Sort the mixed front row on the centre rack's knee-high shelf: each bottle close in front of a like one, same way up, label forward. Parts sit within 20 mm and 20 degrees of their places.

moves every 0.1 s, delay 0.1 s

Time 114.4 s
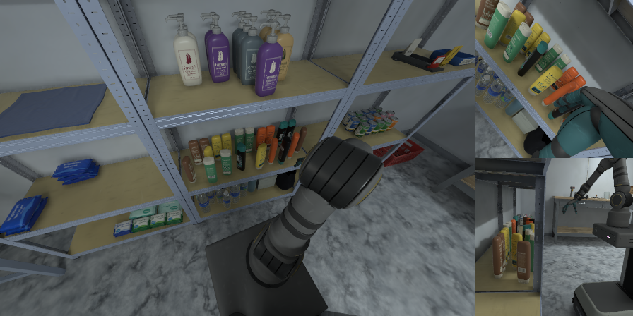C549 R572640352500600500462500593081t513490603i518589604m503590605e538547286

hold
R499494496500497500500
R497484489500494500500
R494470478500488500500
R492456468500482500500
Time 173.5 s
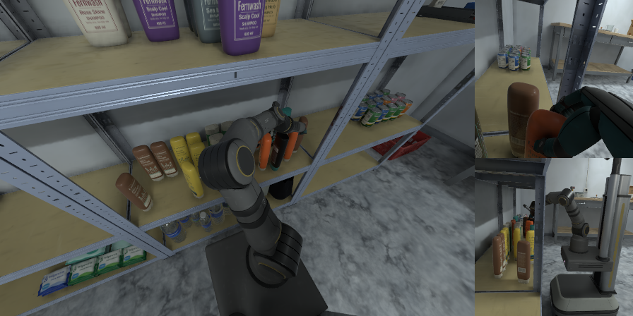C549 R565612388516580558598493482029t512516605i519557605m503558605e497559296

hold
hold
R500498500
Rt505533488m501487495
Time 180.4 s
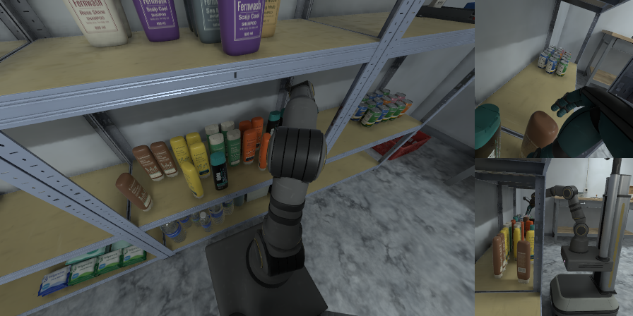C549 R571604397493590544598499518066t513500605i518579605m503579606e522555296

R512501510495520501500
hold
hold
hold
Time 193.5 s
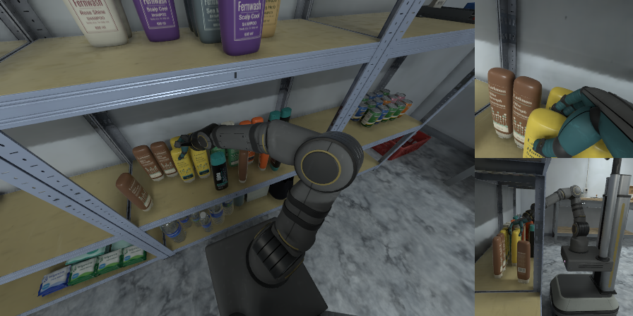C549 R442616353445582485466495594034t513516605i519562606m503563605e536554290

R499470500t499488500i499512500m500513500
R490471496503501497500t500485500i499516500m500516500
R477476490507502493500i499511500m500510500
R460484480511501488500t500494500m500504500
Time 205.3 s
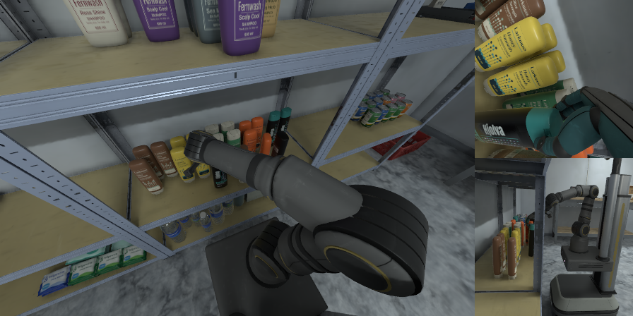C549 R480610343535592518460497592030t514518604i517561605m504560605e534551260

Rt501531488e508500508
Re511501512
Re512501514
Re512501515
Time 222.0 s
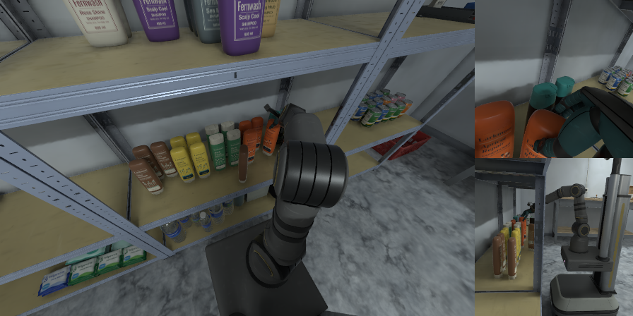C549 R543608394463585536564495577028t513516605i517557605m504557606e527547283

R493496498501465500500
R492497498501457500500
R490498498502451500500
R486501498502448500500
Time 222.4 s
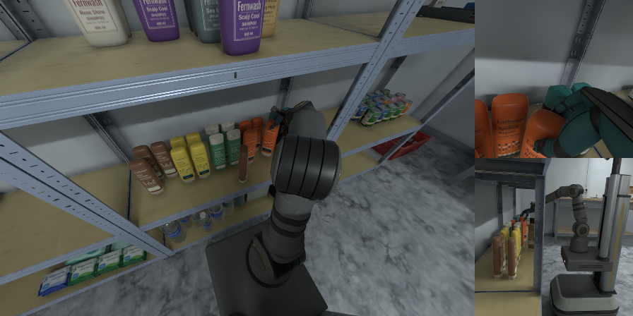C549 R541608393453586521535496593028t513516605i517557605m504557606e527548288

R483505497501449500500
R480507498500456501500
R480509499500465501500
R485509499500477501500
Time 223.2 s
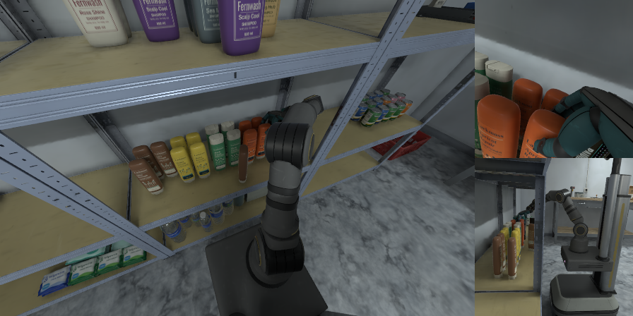C549 R532612391450586486465495593028t513516605i517557605m504557606e528557309

hold
hold
hold
R501501499t501518496i500489497m500493498
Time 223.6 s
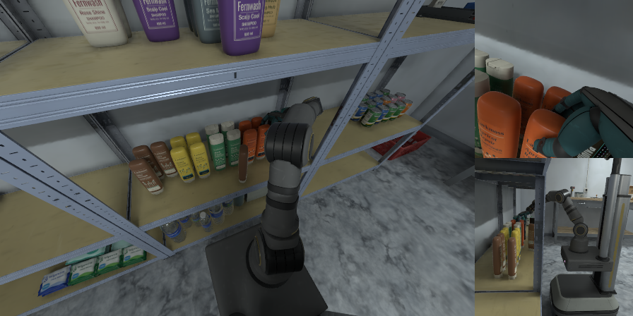C549 R532613391450586486464494593028t514516605i517557605m504557606e528557309

Rt499500500i500499500m500499500
R501501498t500499500i500501500m500501500
R501500498t500499500i500502500m500502500
R501493498t500499500i500502500m500502500
R500483499t500498500i500503500m500503500
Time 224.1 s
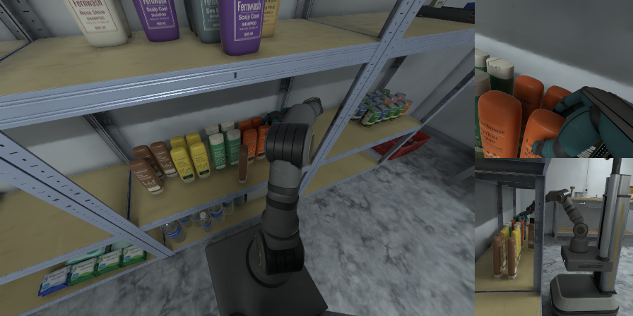C549 R529617388450586486465495594033t514514605i518559606m504559606e525561306

R500474500t499494499i500508499m500509499
R501469500t499491500i500512500m500513499
R510473495499503505500t499488500i500516500m500516499
R521480489499507511500t500487500i500516500m500515499
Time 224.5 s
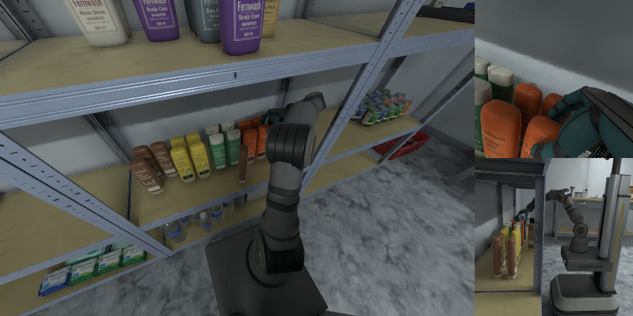C549 R532607390450586486464495593045t513509604i518566605m504567606e528556307

R535492481499512519500t500491500
R545503475499516526500
R551512472499520530500t500499500
R551517471499522533500
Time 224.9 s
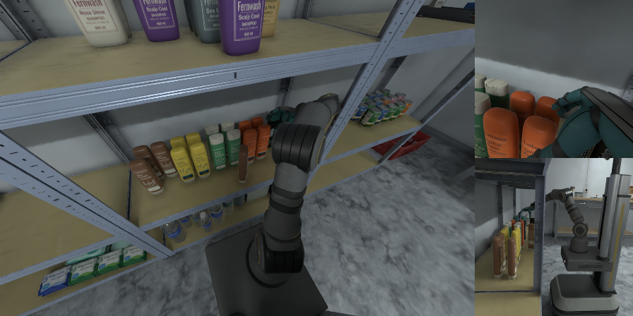C549 R540603386436577491475491596072t513497605i518581605m504581605e532555305

R547519474500522533500
R542519478500522532500
R538520482500522531500
R535522484500522532500e519513512
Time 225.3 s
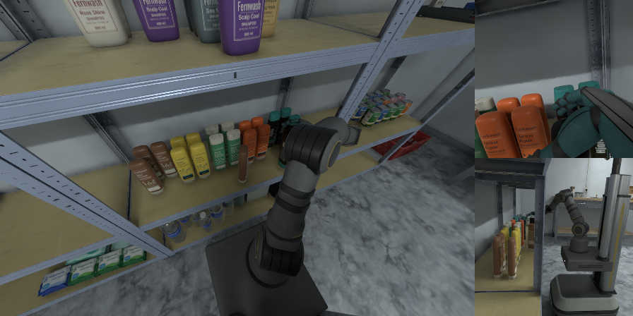C549 R551611376414550509503487599072t513497605i518582605m504581605e536560303

R533525486500524535500
R531529488499526539500
R529533491498528544500
R527535493498529547500
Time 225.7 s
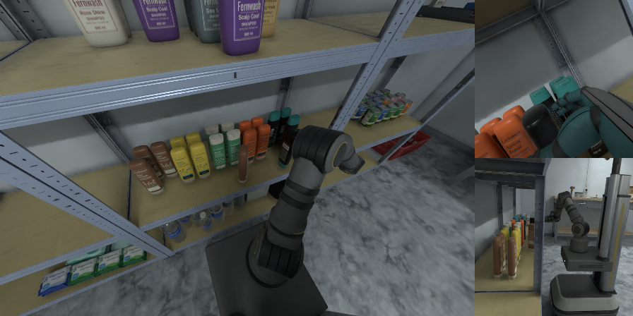C549 R561617372407517532531493595072t513497605i518582605m504581605e542564307

R523536497497528550500
R519536500497526552500
R515534503497522554500
R513531504498519556500
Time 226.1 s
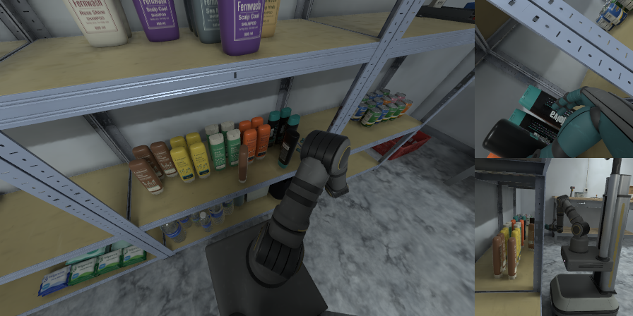C549 R570626371423473558555518582072t513497605i518582605m504581605e549571311

R512527504500514557500
R511522504502510558500e522515498
R511517503504505559500e523512493
R511511501506502560500
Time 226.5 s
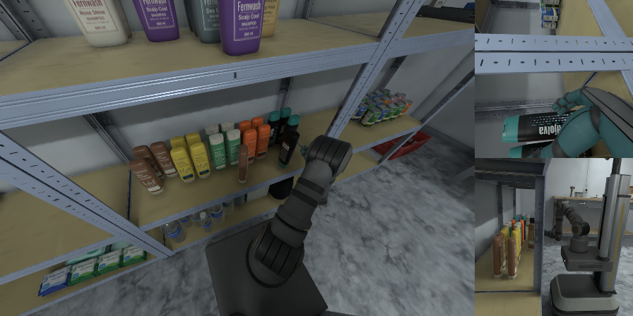C549 R575634373462437568547551572072t513497605i518582605m504581605e555577312

R510506499508499560500
R510501498509497559500
R508497495509494559500
R507493493507492559500
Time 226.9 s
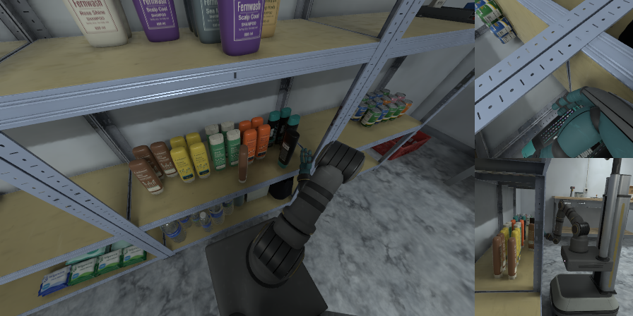C549 R580636372509423563510563577072t513497605i518582605m504581605e561579309

R505490490504488559500
R502488488501485558500
R498488485496479556500
R494488484491473553500
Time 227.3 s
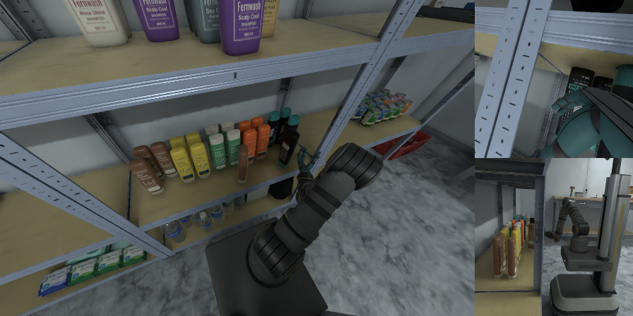C549 R583634370549437561465550579072t513497605i518582605m504581605e562573301

R490490482487464548500
R486493482484457542500
R482497482482449534500
R478502483481442528500
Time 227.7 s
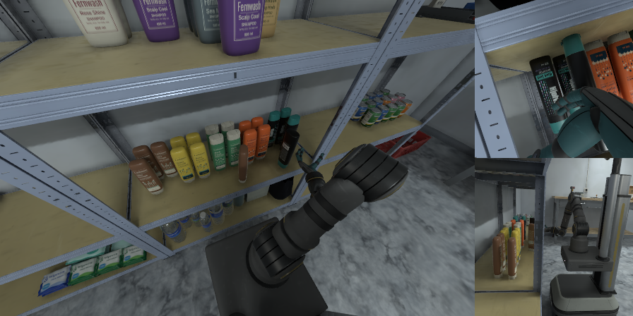C549 R581631365549472582421525556072t513497605i518582605m504581605e558563289

R474508485482437520500
R472512488484436514500
R474514492488442508500
R478513495492451505500
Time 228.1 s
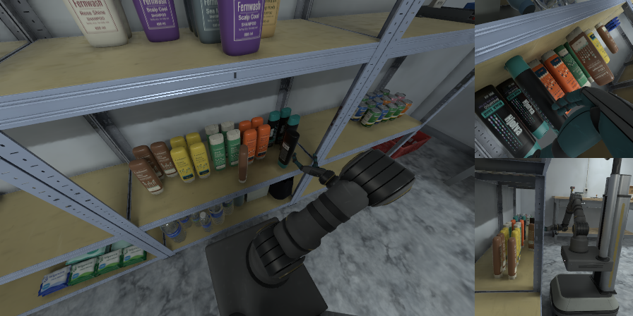C549 R571633362495494600400505495072t513497605i518582605m504582605e563567290

R485510498496467502500
hold
hold
hold
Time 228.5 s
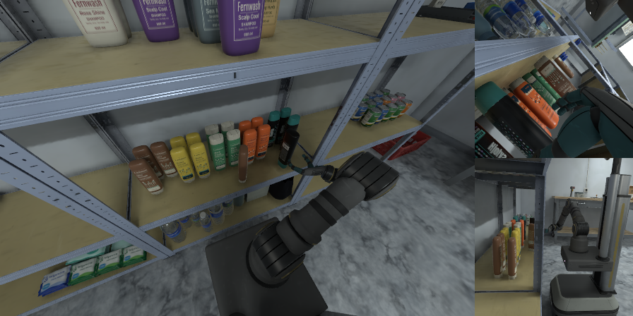C549 R564637360454500589411500454072t513497605i518582605m504581605e568576297

R499500500
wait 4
R499499501
hold
hold
R497499507500498500500
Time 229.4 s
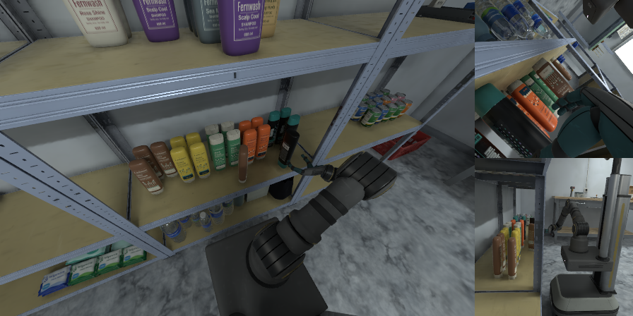C549 R564637360453500588412500453072t513497605i518582605m504581605e568577297

R494498514500496500500
R489498522500495500500
R485499527
R483500529
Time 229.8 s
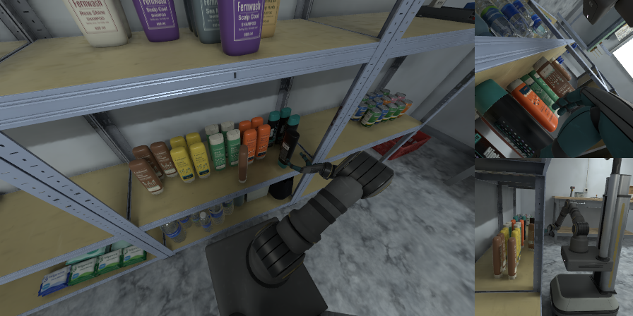C549 R562636363450500587413500450072t513497605i518582605m504581605e568578299

R484500527
R487500522
R490500515
R494500509
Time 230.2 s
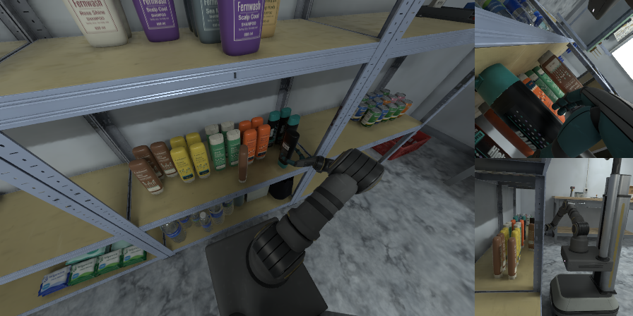C549 R558636372448500586414500448072t513497605i518582605m504581605e567579303

hold
hold
hold
hold
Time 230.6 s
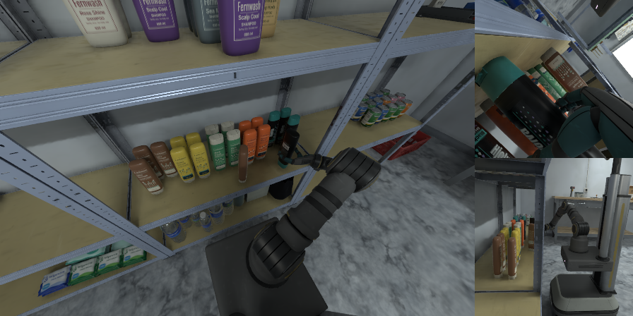C549 R556636374449500586414500449072t513497605i518582605m504581605e566580304

R500499500500501500500t500505500i500494500m500494500
Rt500511500i500489500m500488500
R501499500t500511500i500488500m500487500
Rt500510500i500488500m500488501
Rt500510500i500488500m500488500
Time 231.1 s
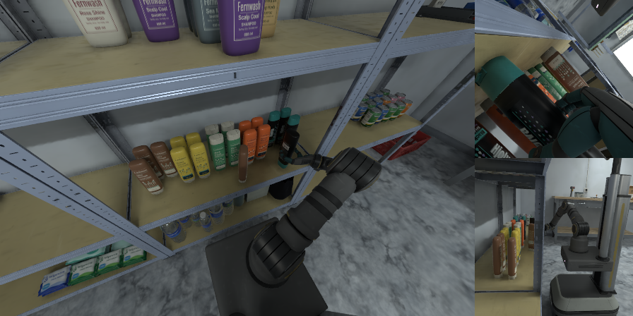C549 R556636374449500586414500449052t513507605i518571605m504570605e566579303

Rt500510500i500488500m500488500
Rt500510500i500490500m500495500
Rt500499500i500499500m499500500
Rt501511498i500493498m500497498
Rt502524494i499486496m500492497
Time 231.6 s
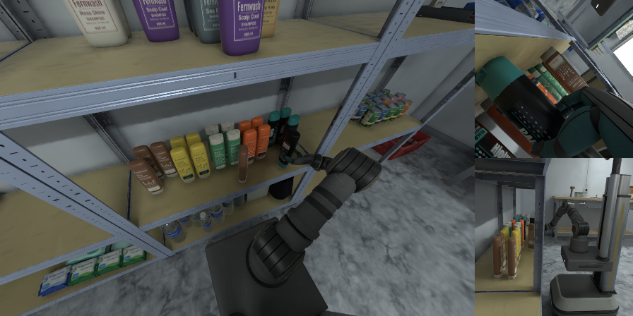C549 R557636374449500586414500449037t513512605i518561606m504562606e566579303

Rt503533489i499480493m500489496
Rt502531490
R500497501t503532489i500477493m500486496
R499494501
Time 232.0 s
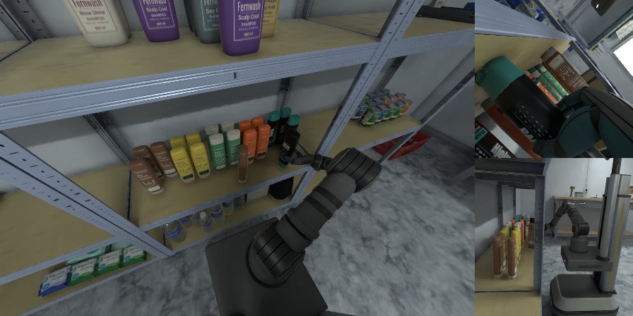C549 R557636374449500586414500449034t513515604i517561605m503561605e566579303

R499490500
R499489500
hold
R500494500
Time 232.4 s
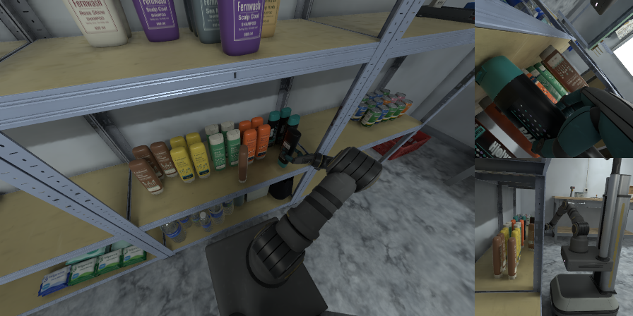C549 R556634374449500586414500449034t514514604i519560605m503560605e566578303

hold
hold
Rt500533489m501488496
hold
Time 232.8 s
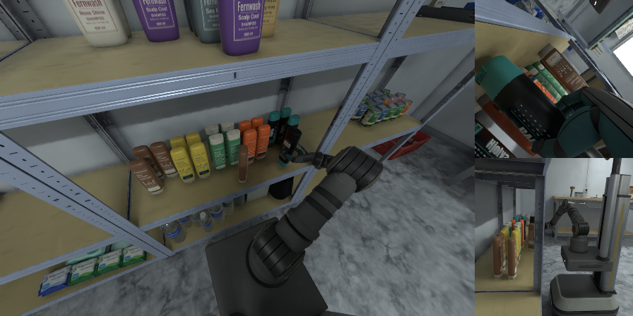C549 R556633374449500586414500449034t514514604i519560605m503560605e565578303

R500499500500500499500
R498497499506501494500
R497496497513501488500
R494495494524502481500
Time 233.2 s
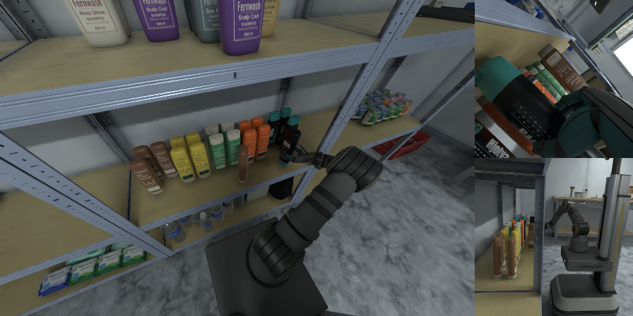C549 R556633374450500586414501450034t513514604i519560605m504560605e565577302

R493496492532502475500
R492498490538502471500
R492499489540501468500
R492501489541501467500
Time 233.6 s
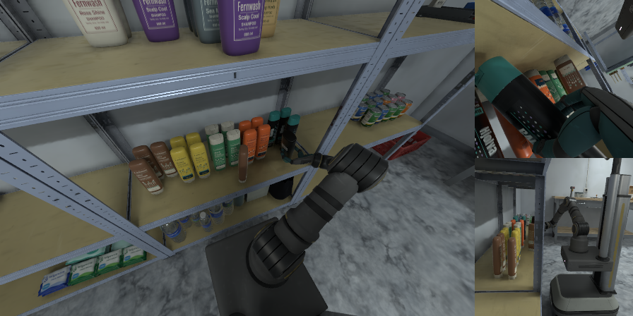C549 R555631372450486585417535457034t513514604i519560605m504561605e562572299

R492501489542500467500
R492501490542500467500
R492501492542499467500
R493501494542499467500
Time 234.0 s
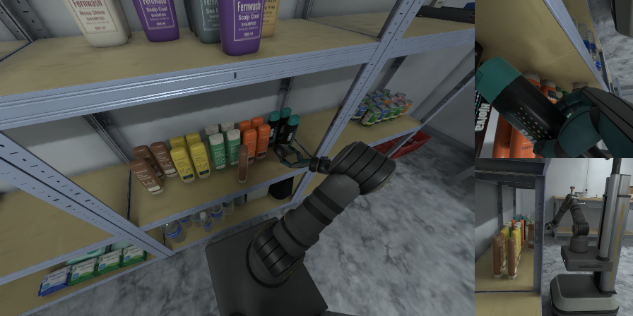C549 R552631368443469576436575483034t512514604i519560605m505561605e559567295

R493501497543498466500t504533490
R494500500543498466500
R494500503543498466500e504500494
R494500505543498467500
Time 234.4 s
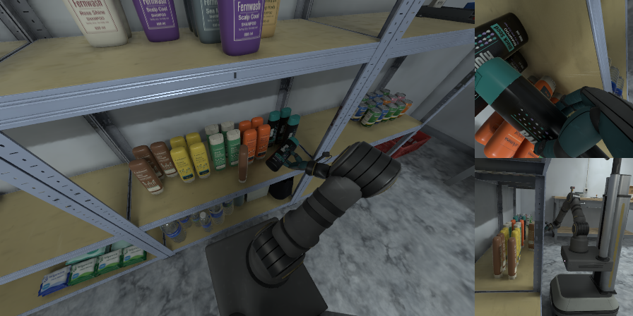C549 R550631366429461559467592521034t511514604i519560605m505561605e558565293

R494500507543498467500t506533490
R495499508543498468500
R494499509543498468500
R495498509543499468500
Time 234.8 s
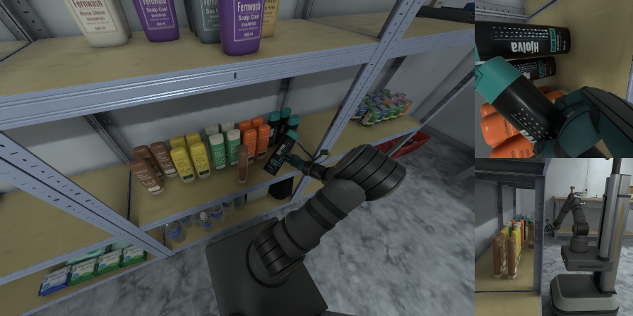C549 R547632367415467540497580561034t512514605i519560605m505561605e560566292

R494498509544499468500
R494499508543499469500
R494501507542500470500
R495503506536500475500
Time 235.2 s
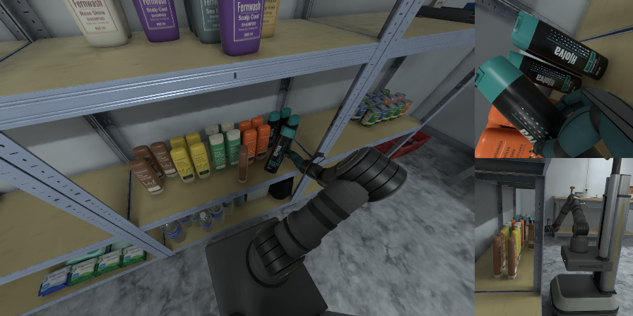C549 R545632370405483527517542589034t513514605i519560605m504561605e563568292

R495503505529500480500
R497502503519500487500
hold
Rt506533489
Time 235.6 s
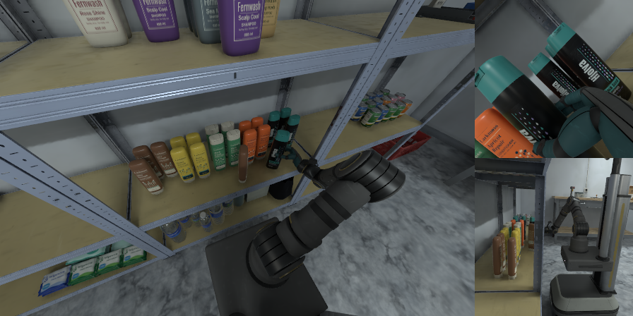C549 R544634371403498523523504597034t512514605i519560605m504561605e566572294

hold
hold
hold
R500501498
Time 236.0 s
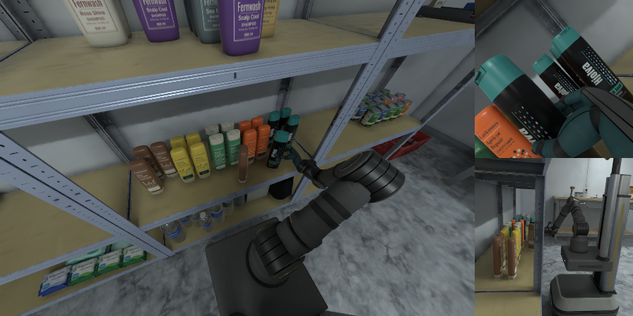C549 R544634371403499523523500597034t514514605i519560605m504560605e567573294

R500502496499501499500
R500504495
R500505496
R501506497
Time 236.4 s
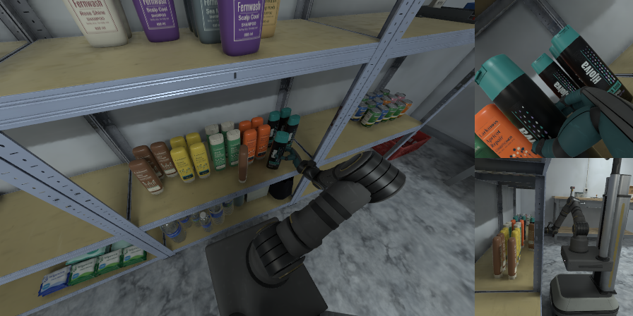C549 R544634370403500524524501597034t514514605i519560605m504560605e567572293

R500506498
hold
R500502500
hold
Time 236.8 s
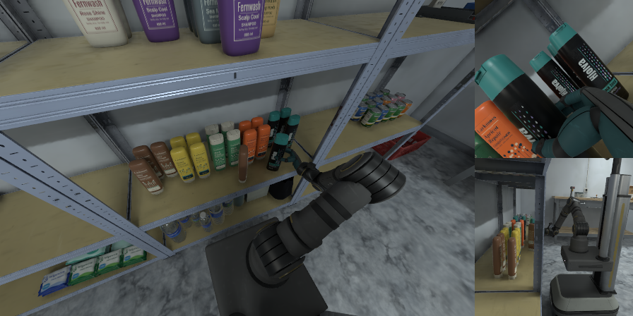C549 R544636369403500524524501597034t514514605i519560605m504560605e567573294

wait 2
Rt501518496i498489497m500494498
R500501499t499500500i499500500m500499500
Rt500499500i500501500m500501500
Rt500499500i501502500m500502500
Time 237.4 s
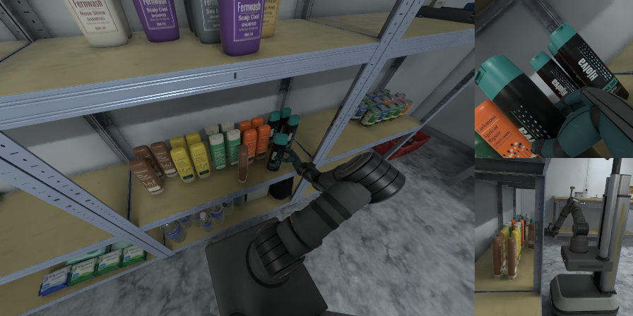C549 R544636370403500524524501597035t515513605i519560605m505561605e567573294

R500500499t500499500i501502500m500502500
R501500499t500498500i500503500m500503500
R508499498t499494500i500508500m500508500
R517500496t499491500i499513500m499513500
